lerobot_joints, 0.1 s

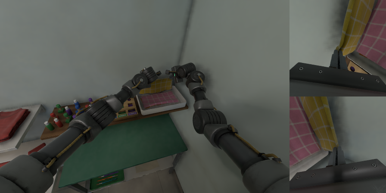R joints 59 1 1 52 -25 -62 101, 855 -198 1200, 72 19 -67, 65 18 74, 2. L joints 66 -9 -49 50 -7 -77 -24, 797 15 1200, 72 19 -67, -64 -18 -75, 3. Torso joints 940. Base. Head 0 41. Camera 135 0 1644, 75 0 -66, 0 -100 0
{"right_j1.pos": 59.4, "right_j2.pos": 0.5, "right_j3.pos": 1.1, "right_j4.pos": 51.7, "right_j5.pos": -24.8, "right_j6.pos": -62.1, "right_j7.pos": 100.7, "right_grip.pos": 2, "left_j1.pos": 66.1, "left_j2.pos": -8.7, "left_j3.pos": -49.4, "left_j4.pos": 50.4, "left_j5.pos": -7.0, "left_j6.pos": -77.4, "left_j7.pos": -24.1, "left_grip.pos": 2, "t1.pos": 940.1, "forward.pos": 0.0, "left.pos": 0.0, "turn_left.pos": 0.0, "pan.pos": 0.1, "tilt.pos": 41.4}

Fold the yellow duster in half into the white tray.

{"right_j1.pos": 58.6, "right_j2.pos": 0.5, "right_j3.pos": 1.5, "right_j4.pos": 52.4, "right_j5.pos": -25.2, "right_j6.pos": -62.8, "right_j7.pos": 100.8, "right_grip.pos": 4, "left_j1.pos": 65.5, "left_j2.pos": -9.1, "left_j3.pos": -48.7, "left_j4.pos": 50.4, "left_j5.pos": -7.5, "left_j6.pos": -78.2, "left_j7.pos": -24.4, "left_grip.pos": 4, "t1.pos": 940.1, "forward.pos": -0.2, "left.pos": 0.0, "turn_left.pos": 0.0, "pan.pos": 0.1, "tilt.pos": 41.3}
